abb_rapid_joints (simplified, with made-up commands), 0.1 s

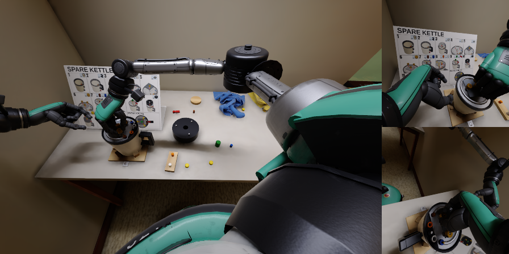R joints 85 28 -91 81 113 -59 -53, 485 14 169, 0 0 -100, -13 99 0, 4, tips 15 33 124, 17 60 125, 7 45 70, -10 42 61, -21 40 56. L joints 59 38 -54 67 110 -60 -7, 575 109 182, -34 -62 -70, -87 49 -1, 22, tips 15 -21 124, 15 -72 125, 6 -43 74, -10 -40 66, -21 -39 60. Torso joints 316. Base. Head -32 48. Camera 91 -42 567, 52 -35 -77, -53 -85 3
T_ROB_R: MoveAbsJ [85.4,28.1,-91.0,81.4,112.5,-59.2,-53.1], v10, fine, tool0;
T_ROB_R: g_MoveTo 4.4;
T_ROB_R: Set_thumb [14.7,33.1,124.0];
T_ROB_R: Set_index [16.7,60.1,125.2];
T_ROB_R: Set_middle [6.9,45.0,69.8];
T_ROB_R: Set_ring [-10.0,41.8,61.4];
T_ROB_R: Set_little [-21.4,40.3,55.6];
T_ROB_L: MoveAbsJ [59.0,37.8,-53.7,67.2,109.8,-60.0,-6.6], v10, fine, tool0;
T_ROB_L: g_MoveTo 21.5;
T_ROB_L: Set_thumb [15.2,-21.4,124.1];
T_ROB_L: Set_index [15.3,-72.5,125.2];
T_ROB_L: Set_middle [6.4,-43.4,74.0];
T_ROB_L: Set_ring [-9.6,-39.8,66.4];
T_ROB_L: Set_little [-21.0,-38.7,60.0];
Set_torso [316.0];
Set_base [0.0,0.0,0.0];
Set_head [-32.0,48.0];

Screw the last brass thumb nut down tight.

T_ROB_R: MoveAbsJ [85.4,28.2,-91.0,81.5,112.5,-59.2,-53.0], v10, fine, tool0;
T_ROB_R: g_MoveTo 5.1;
T_ROB_R: Set_thumb [17.1,30.7,123.5];
T_ROB_R: Set_index [15.3,62.5,125.2];
T_ROB_R: Set_middle [6.9,45.0,68.9];
T_ROB_R: Set_ring [-10.1,41.8,61.5];
T_ROB_R: Set_little [-21.0,40.4,55.6];
T_ROB_L: g_MoveTo 21.7;
T_ROB_L: Set_thumb [15.6,-21.4,124.1];
T_ROB_L: Set_index [15.2,-72.4,125.2];
T_ROB_L: Set_middle [6.4,-43.6,73.7];
T_ROB_L: Set_ring [-9.7,-39.7,66.4];
T_ROB_L: Set_little [-20.7,-38.7,60.0];
Set_base [0.1,0.0,0.0];
